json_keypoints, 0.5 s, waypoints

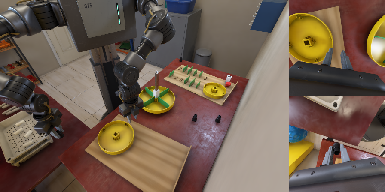R 386 -405 100, 0 0 -100, -81 59 0, 22. L 480 -59 85, -7 -1 -100, -9 100 -1, 26. Base. Camera 938 -217 679, -65 34 -68, 50 87 -5
{"right": {"points": [385.1, -405.4, 219.8, 402.6, -417.7, 99.8, 368.7, -393.1, 99.7]}, "left": {"points": [488.2, -57.6, 204.6, 478.0, -36.1, 84.8, 482.4, -82.1, 85.0]}, "base": [0.0, 0.0, 0.000]}

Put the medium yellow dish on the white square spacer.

{"right": {"points": [385.0, -404.7, 220.1, 393.8, -410.6, 100.1, 377.6, -398.9, 100.0]}, "left": {"points": [485.5, -77.1, 194.3, 483.3, -55.0, 74.1, 487.5, -101.0, 74.5]}, "base": [-0.1, 0.0, 0.000]}
